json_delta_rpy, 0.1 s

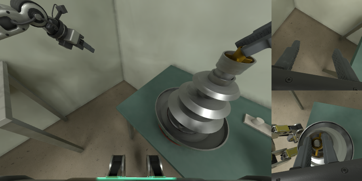R 310 -230 410, 19 58 -79, 95 -31 0, 20. L 590 255 282, 59 -27 -76, -42 -91 0, 64. Base. Head 0 49. Camera 118 0 490, 66 0 -75, 0 -100 0

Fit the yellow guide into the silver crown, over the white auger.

{"right": {"position": {"x": -0.1, "y": -0.1, "z": -1.9}, "grip": 0.15}}
